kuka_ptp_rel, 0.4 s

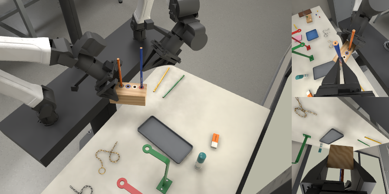R joints 56 -33 145 24 111 19, 247 -109 169, 66 34 -67, -47 88 -1, 60. L joints 33 23 73 75 48 102, 324 -47 287, -27 -63 -73, -91 41 -1, 7. Camera 636 -504 829, -34 52 -78, 83 56 1

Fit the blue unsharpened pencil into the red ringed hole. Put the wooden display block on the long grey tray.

R: GRIP(49.7)
L: PTP_REL {A1 0.00, A2 1.58, A3 -0.03, A4 -0.02, A5 -0.27, A6 -0.06}
L: GRIP(0.0)
